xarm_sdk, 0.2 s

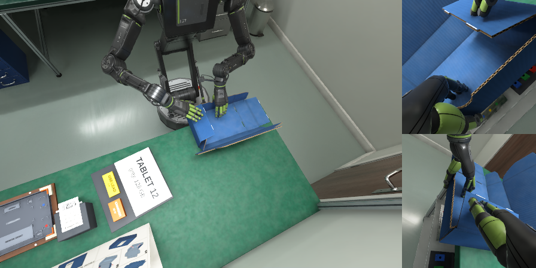R 480 -188 890, 0 1 -100, 37 93 1, 30, tips 55 104 74, 27 144 97, 3 154 102, -17 142 101, -39 123 85. L 458 27 820, -9 1 -100, -98 15 9, 52, tips 24 -41 125, 21 -106 124, 5 -110 122, -12 -107 122, -28 -104 103. Base. Camera 918 -348 1740, -32 23 -92, 37 92 10
right.set_servo_cartesian([479.7, -188.0, 890.2, 179.3, 0.0, 158.0])
right.set_gripper_position(267)
right.move_thumb(55.1, 103.6, 74.2)
right.move_index(27.0, 143.9, 96.9)
right.move_middle(3.0, 153.8, 101.8)
right.move_ring(-17.1, 141.8, 101.5)
right.move_little(-39.5, 123.2, 84.9)
left.set_servo_cartesian([458.1, 27.2, 819.7, 174.8, -0.1, -98.5])
left.set_gripper_position(460)
left.move_thumb(24.5, -41.2, 125.0)
left.move_index(21.1, -106.1, 124.1)
left.move_middle(5.2, -110.2, 122.1)
left.move_ring(-12.5, -107.1, 121.5)
left.move_little(-28.4, -103.8, 102.6)
base.move(0.0, 0.0, 0.0)

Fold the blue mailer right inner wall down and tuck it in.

right.set_servo_cartesian([481.8, -194.3, 884.6, 179.0, -0.5, 159.5])
right.set_gripper_position(270)
right.move_thumb(54.9, 103.8, 74.2)
right.move_index(27.0, 144.9, 95.9)
right.move_middle(5.0, 154.2, 100.3)
right.move_ring(-17.4, 144.9, 97.4)
right.move_little(-39.8, 123.2, 85.4)
left.set_servo_cartesian([452.5, 30.9, 802.9, 170.3, 0.0, -98.2])
left.set_gripper_position(326)
left.move_thumb(24.1, -46.3, 123.5)
left.move_index(21.5, -105.9, 124.7)
left.move_middle(4.8, -99.0, 126.2)
left.move_ring(-12.5, -106.9, 121.6)
left.move_little(-28.5, -105.0, 102.3)
